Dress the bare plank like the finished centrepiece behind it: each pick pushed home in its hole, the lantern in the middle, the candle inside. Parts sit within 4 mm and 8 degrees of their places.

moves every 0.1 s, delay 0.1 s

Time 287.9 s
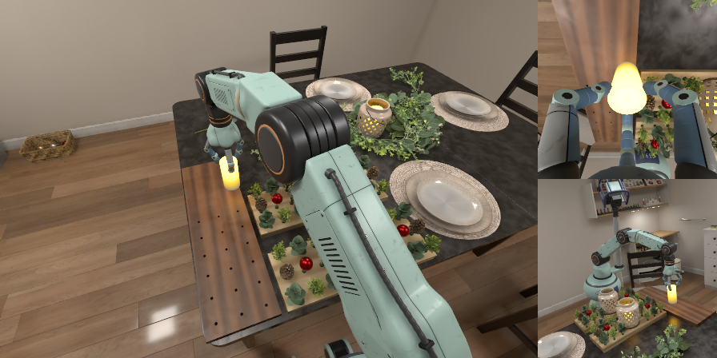C548 R470630388500600500598501482051t500467646i528517646m470517646e514549315 E482548

R538473478
R541478475
R542483474i492494497
R543486474
R544488475
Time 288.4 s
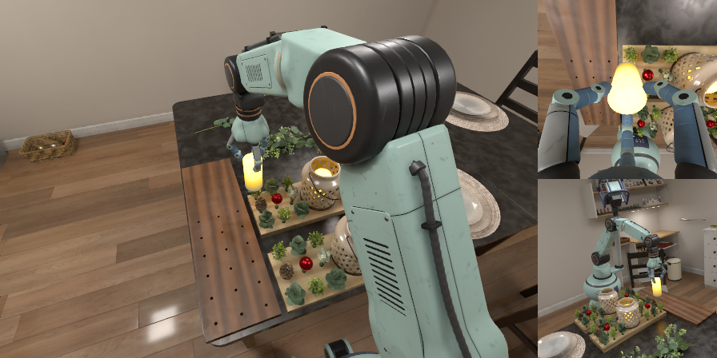C548 R492619375499600501598501482051t500467646i528516646m470517646e529528301 E482548

R544489474
R544489474
R543489474
R543489475
R544489475
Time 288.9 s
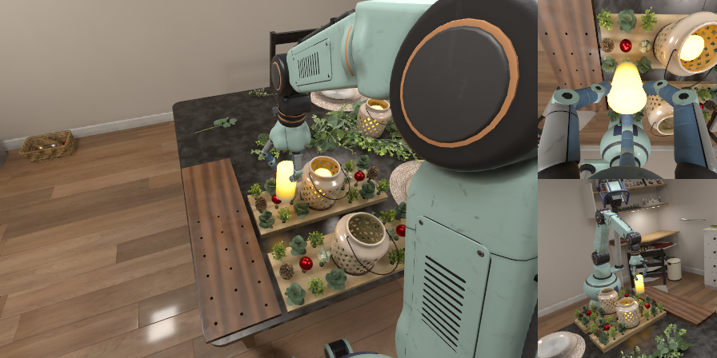C548 R517613361499600501598501482051t500467646i528516646m470517646e541516285 E482548

R543489474
R543489474
R544488474
R544489474
R544491474
